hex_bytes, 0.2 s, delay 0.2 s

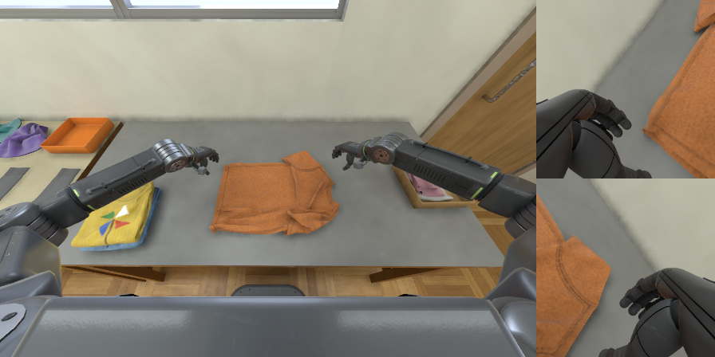R 273 518 442, -3 100 7, -42 -8 90, 48, tips 13 9 104, 18 70 106, 3 70 105, -11 70 102, -23 72 92. L -212 522 424, 3 100 8, -34 8 -94, 48, tips 12 -9 105, 18 -69 105, 3 -70 105, -11 -70 103, -23 -72 92. Base. Head 0 54. Camera 1402, 0 82 58, 100 0 0

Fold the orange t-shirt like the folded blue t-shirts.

8018048037F77FD80065E8008008008008008008008008008008008008008008007FD7FD8048008008006908008008008008008008008008008008008008008008007FC800800800800
